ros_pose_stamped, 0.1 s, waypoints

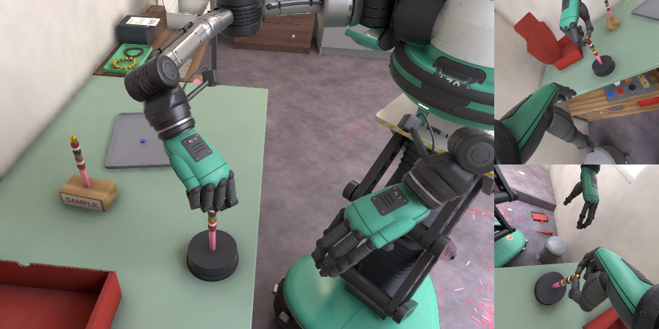R 546 -161 155, 0 0 -100, -7 100 0, 1, tips 18 34 105, 19 57 107, 7 43 70, -10 40 63, -21 40 56. L 438 52 146, 1 -1 -100, -86 51 -1, 96, tips 15 12 123, 21 -106 124, 4 -106 125, -13 -107 122, -28 -104 102. Camera 829 191 617, -55 -54 -64, -72 69 5
right_pose: {position: {x: 0.5463, y: -0.1608, z: 0.1548}, orientation: {x: -0.035, y: 0.999, z: -0.001, w: 0.000}}
right_gripper: {position: 0.0012}
right_thumb: {thumb_x: 0.0182, thumb_y: 0.0342, thumb_z: 0.1054}
right_index: {index_x: 0.0190, index_y: 0.0574, index_z: 0.1073}
right_middle: {middle_x: 0.0067, middle_y: 0.0435, middle_z: 0.0704}
right_ring: {ring_x: -0.0099, ring_y: 0.0400, ring_z: 0.0628}
right_little: {little_x: -0.0209, little_y: 0.0397, little_z: 0.0564}
left_pose: {position: {x: 0.4377, y: 0.0523, z: 0.1463}, orientation: {x: -0.497, y: 0.868, z: -0.005, w: 0.000}}
left_gripper: {position: 0.0960}
left_thumb: {thumb_x: 0.0151, thumb_y: 0.0120, thumb_z: 0.1231}
left_index: {index_x: 0.0211, index_y: -0.1057, index_z: 0.1242}
left_middle: {middle_x: 0.0040, middle_y: -0.1062, middle_z: 0.1253}
left_ring: {ring_x: -0.0125, ring_y: -0.1069, ring_z: 0.1215}
left_little: {little_x: -0.0281, little_y: -0.1044, little_z: 0.1022}

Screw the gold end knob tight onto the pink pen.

right_pose: {position: {x: 0.5450, y: -0.1651, z: 0.1548}, orientation: {x: 0.342, y: 0.940, z: -0.005, w: -0.002}}
right_gripper: {position: 0.0005}
right_thumb: {thumb_x: 0.0179, thumb_y: 0.0398, thumb_z: 0.1037}
right_index: {index_x: 0.0196, index_y: 0.0515, index_z: 0.1054}
right_middle: {middle_x: 0.0067, middle_y: 0.0435, middle_z: 0.0664}
right_ring: {ring_x: -0.0099, ring_y: 0.0400, ring_z: 0.0587}
right_little: {little_x: -0.0209, little_y: 0.0402, little_z: 0.0534}
left_pose: {position: {x: 0.4381, y: 0.0517, z: 0.1474}, orientation: {x: -0.502, y: 0.865, z: -0.001, w: 0.000}}
